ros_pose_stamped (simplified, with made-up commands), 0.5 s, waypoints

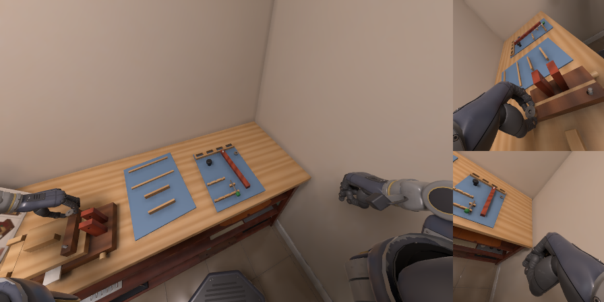R 304 -389 262, -1 0 -100, 100 1 -1, 0, tips 21 44 80, 17 48 124, 6 44 75, -10 40 66, -22 38 59. L 401 577 122, 1 0 -100, -54 84 -1, 19, tips 16 -31 124, 24 -65 125, 5 -63 125, -10 -42 56, -22 -42 51. Base. Camera 113 -5 702, 70 -6 -72, -9 -100 0
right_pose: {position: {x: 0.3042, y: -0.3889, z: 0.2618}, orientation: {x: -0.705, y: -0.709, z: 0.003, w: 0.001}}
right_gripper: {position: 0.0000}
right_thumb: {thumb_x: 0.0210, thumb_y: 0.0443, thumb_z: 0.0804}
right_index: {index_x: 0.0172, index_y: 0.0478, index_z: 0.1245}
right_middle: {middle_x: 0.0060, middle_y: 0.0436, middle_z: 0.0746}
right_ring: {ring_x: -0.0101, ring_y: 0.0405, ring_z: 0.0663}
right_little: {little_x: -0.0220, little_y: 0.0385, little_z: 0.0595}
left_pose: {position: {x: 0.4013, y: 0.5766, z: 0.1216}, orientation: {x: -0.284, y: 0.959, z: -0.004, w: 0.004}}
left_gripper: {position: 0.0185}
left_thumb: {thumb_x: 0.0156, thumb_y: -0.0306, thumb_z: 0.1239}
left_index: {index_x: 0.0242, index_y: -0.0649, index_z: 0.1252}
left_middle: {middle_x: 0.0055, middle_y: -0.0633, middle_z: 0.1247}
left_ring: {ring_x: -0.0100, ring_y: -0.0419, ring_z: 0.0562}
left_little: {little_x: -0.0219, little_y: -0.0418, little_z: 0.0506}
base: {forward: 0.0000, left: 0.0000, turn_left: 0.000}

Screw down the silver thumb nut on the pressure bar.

right_pose: {position: {x: 0.3037, y: -0.3894, z: 0.2617}, orientation: {x: -0.705, y: -0.709, z: 0.003, w: 0.001}}
right_thumb: {thumb_x: 0.0210, thumb_y: 0.0438, thumb_z: 0.0805}
right_index: {index_x: 0.0169, index_y: 0.0475, index_z: 0.1248}
right_middle: {middle_x: 0.0058, middle_y: 0.0439, middle_z: 0.0738}
right_ring: {ring_x: -0.0102, ring_y: 0.0399, ring_z: 0.0668}
right_little: {little_x: -0.0220, little_y: 0.0385, little_z: 0.0594}
left_pose: {position: {x: 0.4004, y: 0.5766, z: 0.1210}, orientation: {x: -0.300, y: 0.954, z: -0.001, w: 0.001}}
left_gripper: {position: 0.0271}
left_thumb: {thumb_x: 0.0158, thumb_y: -0.0270, thumb_z: 0.1238}
left_index: {index_x: 0.0240, index_y: -0.0690, index_z: 0.1249}
left_middle: {middle_x: 0.0054, middle_y: -0.0673, middle_z: 0.1244}
left_ring: {ring_x: -0.0100, ring_y: -0.0414, ring_z: 0.0572}
left_little: {little_x: -0.0219, little_y: -0.0408, little_z: 0.0516}
base: {forward: 0.0000, left: -0.0001, turn_left: 0.000}
